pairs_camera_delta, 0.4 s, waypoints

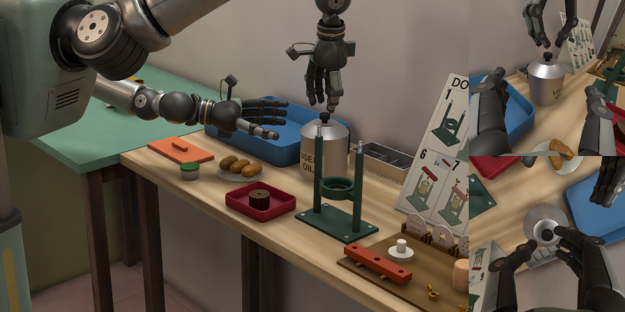R 203 -122 1727, -1 89 45, -30 -43 85, 36, tips 0 -25 145, 23 20 146, 0 28 147, -23 21 146. L 96 -73 1773, 98 16 -12, -18 39 -90, 126, tips 0 75 145, 23 -74 146, 0 -74 146, -23 -74 146. Base. Camera 1584, -2 -92 -38

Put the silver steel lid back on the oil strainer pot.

R: position x=-22 y=-46 z=-34 rotation rx=-0.1 ry=+0.0 rz=+0.0 grip=+12 thumb thumb_x=+0 thumb_y=-7 thumb_z=+0 index index_x=+0 index_y=+10 index_z=+1 middle middle_x=+0 middle_y=+4 middle_z=+0 ring ring_x=+0 ring_y=+9 ring_z=+1 | L: position x=+0 y=+0 z=+0 thumb thumb_x=+0 thumb_y=+1 thumb_z=+0 index index_x=+0 index_y=+0 index_z=+0 middle middle_x=+0 middle_y=+0 middle_z=+0 ring ring_x=+0 ring_y=+0 ring_z=+0 | base forward=+0 left=+0 turn_left=+0.0
